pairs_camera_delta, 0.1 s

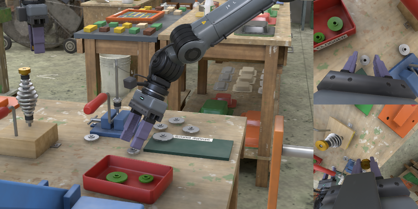R -333 -159 1310, 0 94 33, -47 -29 83, 27. L -64 90 1187, -43 90 5, -50 -28 82, 48. Base. Camera 513, 0 -94 -33

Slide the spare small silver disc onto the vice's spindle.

R: position x=+0 y=+0 z=+0 grip=-27 | L: position x=+0 y=+7 z=+3 | base forward=+0 left=+0 turn_left=+0.0
